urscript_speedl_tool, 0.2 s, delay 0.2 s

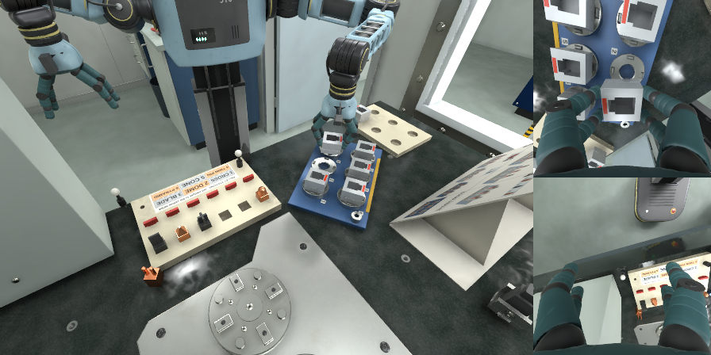R -425 296 535, 0 100 0, 96 0 29, 112, tips 19 -66 131, 19 66 131, -19 66 131, -19 -66 131. L 171 439 576, 0 100 2, -97 0 24, 45, tips 19 30 130, 19 -31 131, -19 -31 131, -19 30 131. Base. Camera 548, -2 71 70, 100 2 0

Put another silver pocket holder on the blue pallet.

speedl(in_tool([0.002, 0.002, -0.001, 0.00, 0.00, 0.00]), a=5) # right
rq_move(0) # right
set_thumb([0.000, 0.000, 0.000]) # right
set_index([0.000, 0.000, 0.000]) # right
set_middle([0.000, 0.000, 0.000]) # right
set_ring([0.000, 0.000, 0.000]) # right
speedl(in_tool([0.005, 0.005, 0.003, 0.00, 0.00, 0.00]), a=5) # left
rq_move(186) # left
set_thumb([0.000, 0.000, 0.000]) # left
set_index([0.000, 0.000, 0.000]) # left
set_middle([0.000, 0.000, 0.000]) # left
set_ring([0.000, 0.000, 0.000]) # left
set_base([0.000, 0.000, 0.00])
